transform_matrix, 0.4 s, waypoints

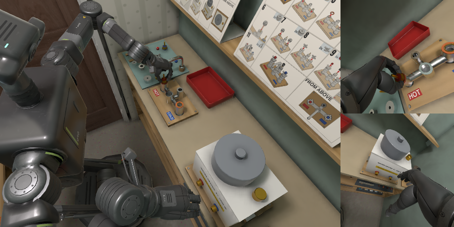R 362 -293 237, 0 0 -100, 100 0 0, 96, tips 15 -12 123, 21 106 124, 4 106 125, -13 107 122, -28 104 102. L 424 315 98, -1 0 -100, -96 -28 1, 20, tips 16 -28 124, 24 -62 125, 6 -63 125, -9 -40 58, -21 -41 53. Base. Camera 347 -406 834, 8 56 -82, 99 -17 -2
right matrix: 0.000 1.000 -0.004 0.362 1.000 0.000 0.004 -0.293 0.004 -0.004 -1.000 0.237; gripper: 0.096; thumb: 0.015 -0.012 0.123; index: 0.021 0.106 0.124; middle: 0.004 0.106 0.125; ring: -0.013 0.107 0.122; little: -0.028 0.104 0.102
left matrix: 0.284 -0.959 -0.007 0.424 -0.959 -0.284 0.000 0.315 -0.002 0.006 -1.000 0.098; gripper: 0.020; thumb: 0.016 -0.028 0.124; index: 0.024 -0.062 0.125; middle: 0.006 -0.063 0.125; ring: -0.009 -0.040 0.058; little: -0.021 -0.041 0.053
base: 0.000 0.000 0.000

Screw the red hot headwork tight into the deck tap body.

right matrix: 0.001 1.000 -0.002 0.363 1.000 -0.001 0.001 -0.294 0.001 -0.002 -1.000 0.236
left matrix: -0.397 -0.918 -0.009 0.424 -0.918 0.397 -0.002 0.316 0.005 0.007 -1.000 0.099; gripper: 0.006; thumb: 0.018 -0.058 0.112; index: 0.021 -0.047 0.119; middle: 0.005 -0.048 0.118; ring: -0.009 -0.041 0.057; little: -0.021 -0.042 0.051
